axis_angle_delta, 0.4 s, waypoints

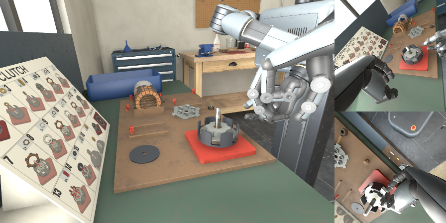R 464 194 101, 95 -19 -26, -28 -7 -96, 5, tips 25 27 124, 25 62 125, 6 35 76, -12 33 68. L 571 355 185, 0 1 -100, -53 85 1, 26, tips 16 -26 124, 25 -68 125, 6 -68 125, -13 -40 66. Base. Camera 849 541 310, -35 -86 -38, -92 40 -6

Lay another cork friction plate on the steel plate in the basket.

right position: -1.5 0.0 1.2; rotation: 0.68 -0.42 -0.60 0.9; gripper: 0.5; thumb: 0.0 0.0 0.0; index: 0.0 0.0 0.0; middle: 0.0 0.0 0.0; ring: 0.0 0.0 0.0
left position: 0.0 0.0 0.0; gripper: 2.6; thumb: 0.0 0.0 0.0; index: 0.0 0.0 0.0; middle: 0.0 0.0 0.0; ring: 0.0 0.0 -0.1
base: 0.0 0.0 0.0
